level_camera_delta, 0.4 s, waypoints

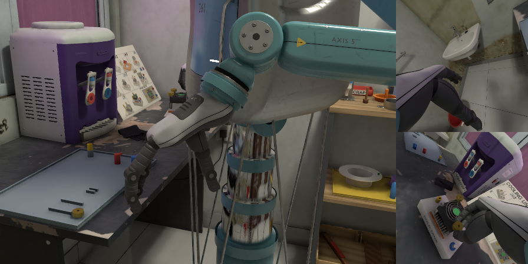R -22 320 1569, 0 100 0, -95 0 -30, 17, tips 14 30 124, 24 64 125, 7 62 124. L -26 241 483, 0 100 0, 90 0 43, 96, tips 15 12 123, 21 -106 124, 4 -106 125. Base. Camera 1163, 1 31 95, 100 -2 0

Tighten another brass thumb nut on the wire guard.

R499500498500595500485t503512497i499497499m500497499 L500500500 B500500500
